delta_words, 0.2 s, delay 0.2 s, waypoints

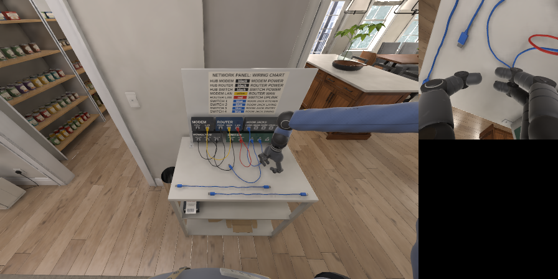R 373 725 538, 7 100 6, -50 -2 86, 22, tips 0 -24 159, 15 22 160, -15 21 161. Base. Head 0 42. Camera 814, 0 67 74, 100 0 0

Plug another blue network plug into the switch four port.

R down 10 near 60 tipnear 1 cw 17 open 1t500500500i500500500m500500500 B500500500 E501500
